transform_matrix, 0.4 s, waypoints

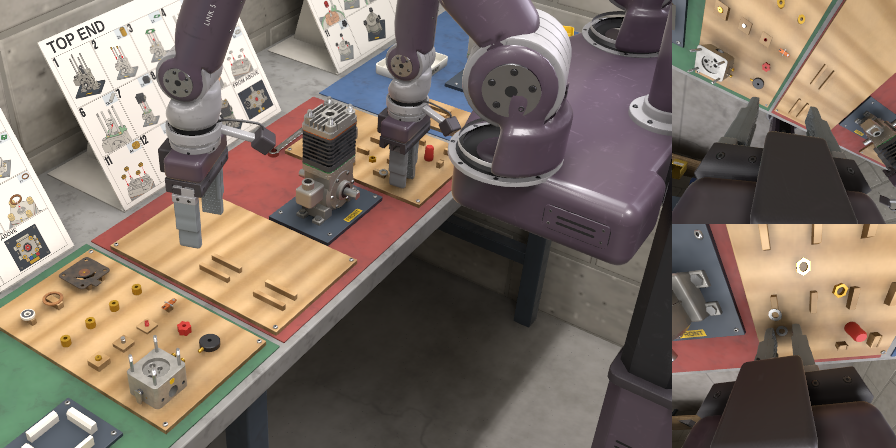R 379 -134 886, 0 0 -100, 9 -100 0, 24. L 422 317 1034, 0 0 -100, 34 -94 0, 68. Base. Camera -291 1036 1771, 46 -66 -59, -82 -58 2
right matrix: 0.996 0.086 -0.004 0.379 0.086 -0.996 0.002 -0.134 -0.004 -0.002 -1.000 0.886; gripper: 0.024
left matrix: 0.939 0.345 0.002 0.422 0.345 -0.939 0.001 0.317 0.003 0.000 -1.000 1.034; gripper: 0.068
base: 0.000 0.000 0.000

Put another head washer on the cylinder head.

right matrix: 0.996 0.086 -0.002 0.382 0.086 -0.996 0.001 -0.133 -0.002 -0.001 -1.000 0.891
left matrix: 0.939 0.345 0.002 0.422 0.345 -0.939 0.001 0.318 0.003 0.000 -1.000 1.034
